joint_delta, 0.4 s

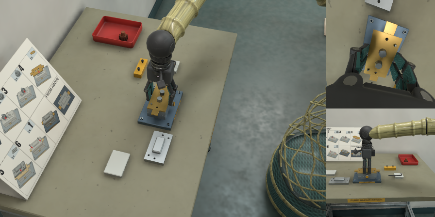R joints 110 12 68 73 115 80 -14, 857 77 72, 0 1 -100, 94 -35 0, 66. Torso joints 505. Camera 931 1039 1132, -6 -65 -76, -100 8 0

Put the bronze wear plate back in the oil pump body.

R500501500501500499500514
